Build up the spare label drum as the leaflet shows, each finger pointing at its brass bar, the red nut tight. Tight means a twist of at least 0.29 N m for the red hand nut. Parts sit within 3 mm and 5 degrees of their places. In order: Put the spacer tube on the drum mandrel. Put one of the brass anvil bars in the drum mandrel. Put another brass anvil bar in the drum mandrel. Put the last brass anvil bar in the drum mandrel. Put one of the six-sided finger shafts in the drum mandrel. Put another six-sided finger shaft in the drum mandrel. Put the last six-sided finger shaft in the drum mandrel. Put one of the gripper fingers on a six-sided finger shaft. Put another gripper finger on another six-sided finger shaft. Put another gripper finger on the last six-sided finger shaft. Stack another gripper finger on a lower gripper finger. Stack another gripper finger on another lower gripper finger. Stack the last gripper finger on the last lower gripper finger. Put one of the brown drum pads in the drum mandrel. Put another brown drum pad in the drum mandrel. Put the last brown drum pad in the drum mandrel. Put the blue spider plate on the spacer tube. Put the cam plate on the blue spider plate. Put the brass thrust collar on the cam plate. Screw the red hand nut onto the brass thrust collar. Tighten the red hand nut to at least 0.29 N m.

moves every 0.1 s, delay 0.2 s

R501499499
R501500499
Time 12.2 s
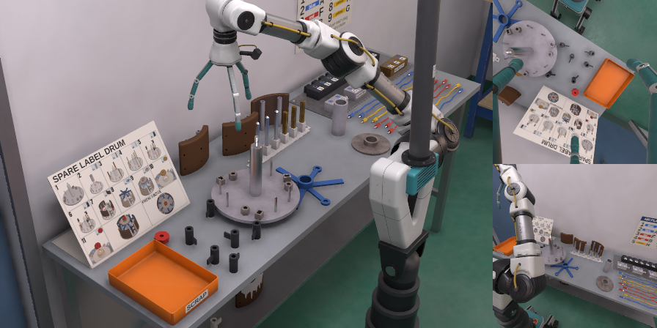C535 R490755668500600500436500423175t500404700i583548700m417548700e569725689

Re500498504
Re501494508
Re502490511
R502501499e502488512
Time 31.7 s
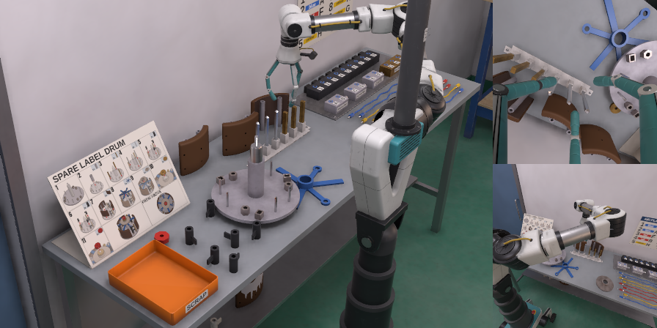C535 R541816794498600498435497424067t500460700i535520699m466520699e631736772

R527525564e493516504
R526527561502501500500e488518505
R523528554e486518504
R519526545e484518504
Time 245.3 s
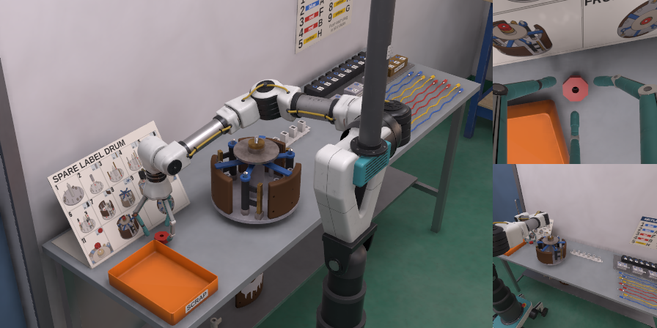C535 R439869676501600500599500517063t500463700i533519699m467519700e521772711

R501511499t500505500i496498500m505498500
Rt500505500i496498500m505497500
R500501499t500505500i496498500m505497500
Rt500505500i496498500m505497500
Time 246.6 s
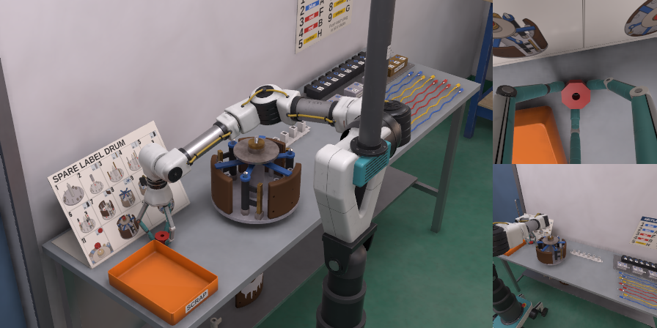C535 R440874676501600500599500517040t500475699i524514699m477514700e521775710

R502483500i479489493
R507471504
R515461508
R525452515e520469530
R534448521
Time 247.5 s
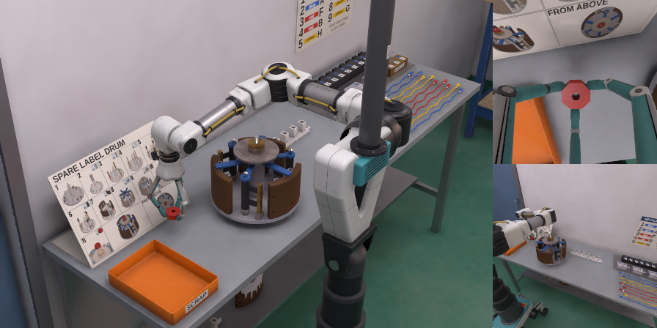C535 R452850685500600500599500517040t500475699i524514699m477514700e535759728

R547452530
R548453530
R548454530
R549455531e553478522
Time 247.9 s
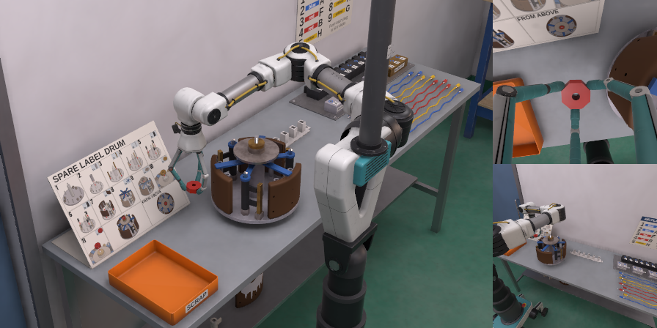C535 R468833696499600500599501517040t500475699i524514699m477514700e552749739

R549456531e555478519
R551458532
R551459532
R551461532i479490493m522486492
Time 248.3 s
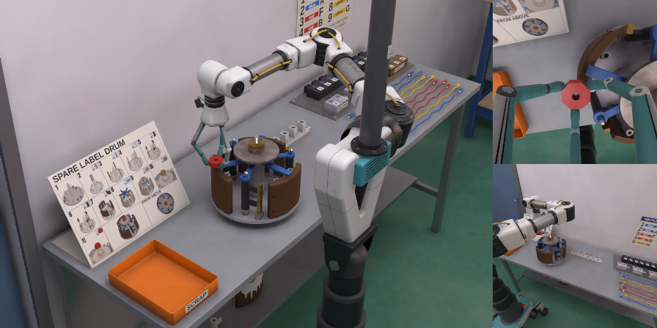C535 R485818707499600500599501517040t500475699i524514699m477514700e571742747

R550466531
R547472529e554496506
R538483524e543498503
R528495517
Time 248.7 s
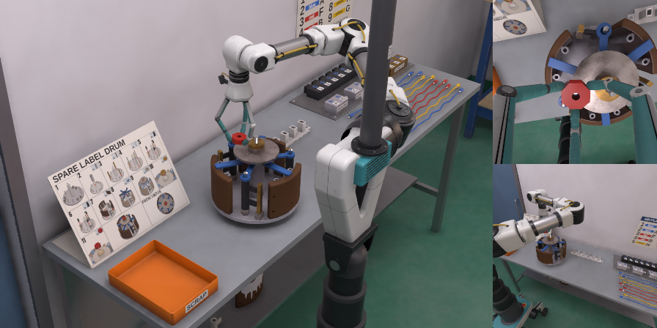C535 R503806719499600500599501517040t500475699i523514699m477513700e591739750

R516505509
R507510503
R502508500
hold
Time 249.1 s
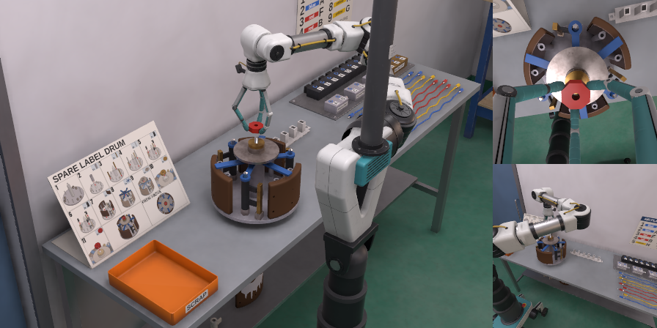C535 R512804725500600500599500517040t500475699i523514699m477513700e599740751

R500500498
hold
hold
R500500498
R499502499500500499500
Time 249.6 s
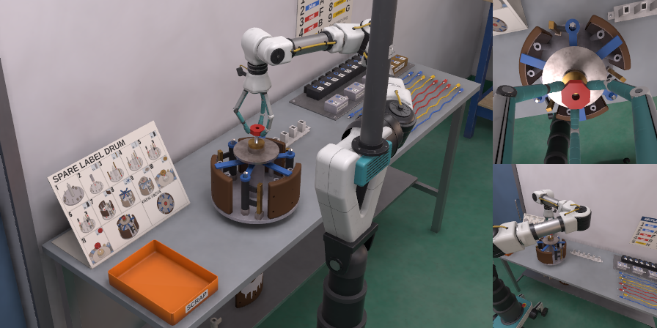C535 R513806725500600500599500517040t500475699i523514699m477513700e600741751

R498504499
R498505499
R499506498500500499500
R500506498
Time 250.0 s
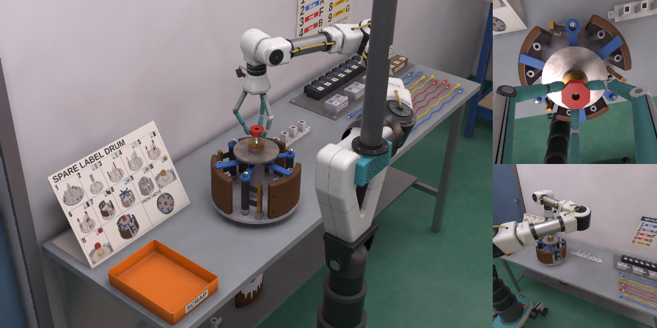C535 R512807726501600500599499517040t500475699i523514699m477513700e599741751

R500506498t500514496m523488491
R500506499
R500506498
R500506498
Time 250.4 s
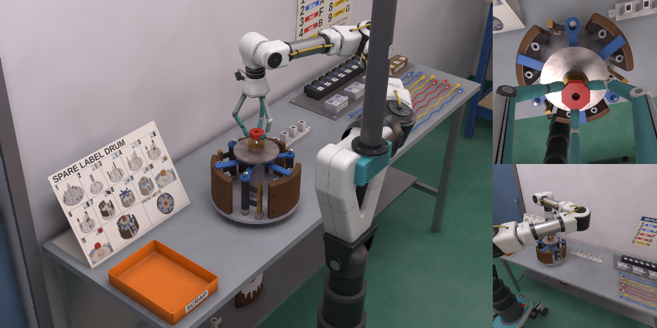C535 R512810725502600500599498517040t500475699i523514699m477514699e598743751

R500506498
R500506499
R500506498
R500498498
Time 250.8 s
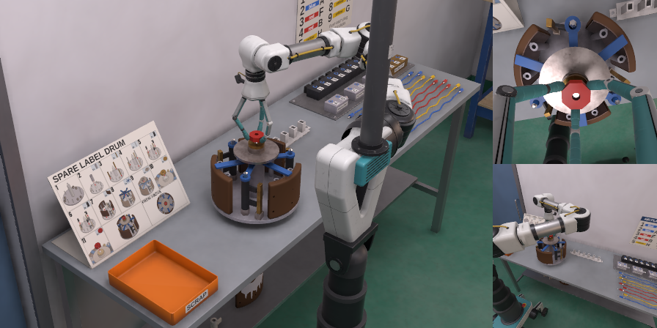C535 R512812726502600500599498517040t500476698i523514699m477514699e598744752

Rt500513497m522486492
hold
hold
hold
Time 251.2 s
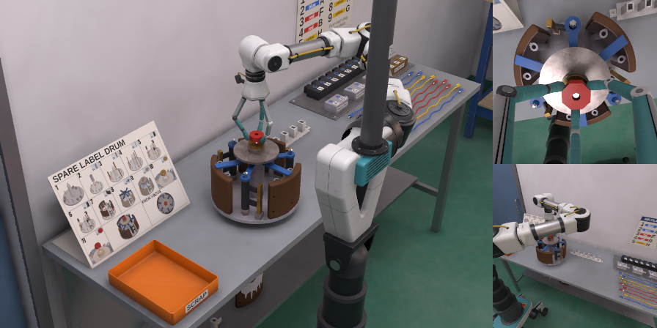C535 R512812726502600500599498517040t500475698i524514699m477514699e598744752

hold
R500499498500508500500t500515496i476489492m524485491
R500499498500518500500t500516496i475488492m526485491
R500499498500538500500m526484491
R500499499501556500500i474489492e504495499
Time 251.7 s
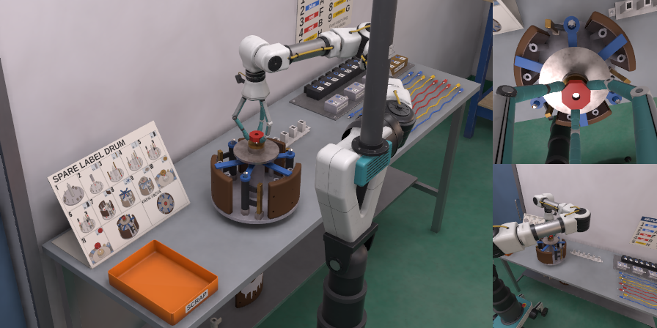C535 R512812726502600500599498512039t500475698i524514699m477514699e598744752

R501499499501568499500
R501499499502572499500
R501499499501573499500e504495499
R502499498501573499500
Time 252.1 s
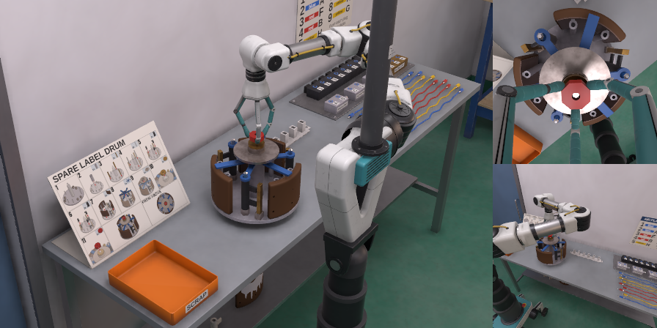C535 R512812726502600499580498441039t500475699i524514699m478514699e599742751

R502499498501574499500
R502499498502574499500e505494499
R502499497502574499500
R502499497502574499500e504492498
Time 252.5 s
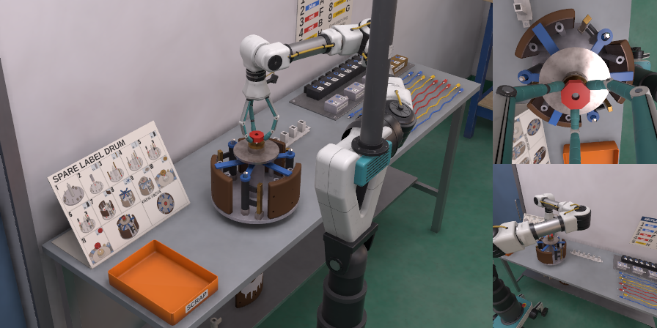C535 R513812726502600499517498401039t500475699i523514699m477513699e599741751

R502499497501573499500
R502499497501573499500e504493498
R501499496501573499500
R501499496501574499500
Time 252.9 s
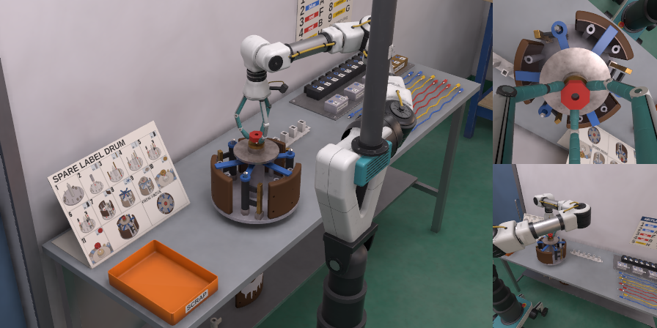C535 R513812726502600499427500432039t500475699i522514699m476513699e600737750

R501499496501574499500e502493498
R501499496501574499500e503492498
R500499496501574499500e502492498
R500499496501573499500e501493498
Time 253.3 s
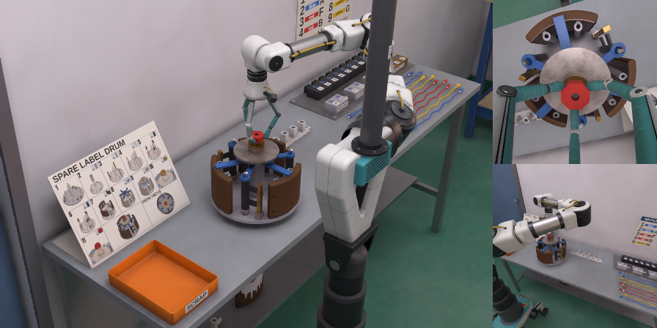C535 R513812725501600499400501503039t500475699i522514699m476513699e600735750

R499499496501573499500i477488492m527486491e501493498
R499499496501573499500e500491497
R499499497501574499500e500491497
R499499497501574499500
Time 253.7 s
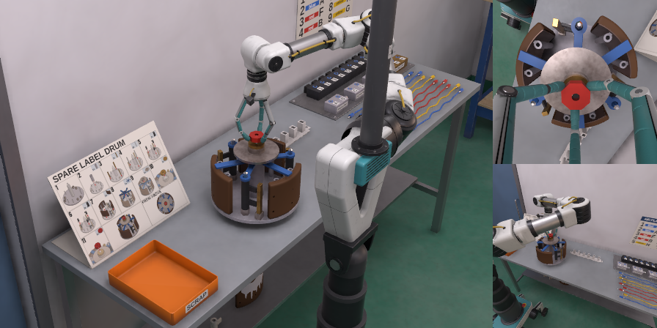C535 R513812725501600499447502585039t500476699i522515699m476514699e600731748

R499499498502574499500
R499499498502572499500e500492497
R499499498501563500500t499515496i475488492m526484490
R499499498501550500500
